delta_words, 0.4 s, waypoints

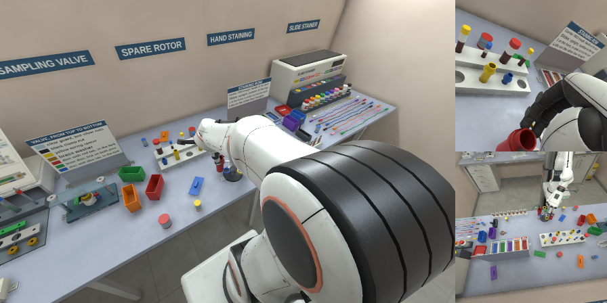R -36 577 545, 5 100 5, 15 -5 99, 29, tips 21 40 177, 34 91 178, 8 90 179, -14 60 79, -31 59 72. Base. Head -32 45. Camera 702, 0 70 71, 100 0 0

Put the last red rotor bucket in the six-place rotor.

R left 2 up 17 away 3 tipaway 0 open 9t500494500i500506500m500507500r500500502l501500501 B500500500
